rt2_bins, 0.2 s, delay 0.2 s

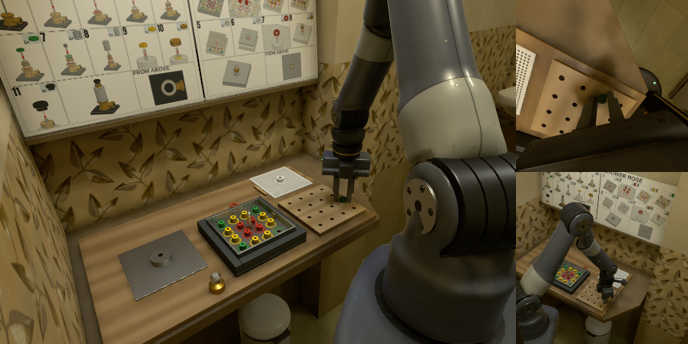R 283 -312 41, -1 0 -100, -95 -32 0, 21. Base. Camera 109 390 492, 46 -75 -47, -87 -50 -5

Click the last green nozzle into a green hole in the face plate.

0 128 128 128 128 128 128 254 128 128 128
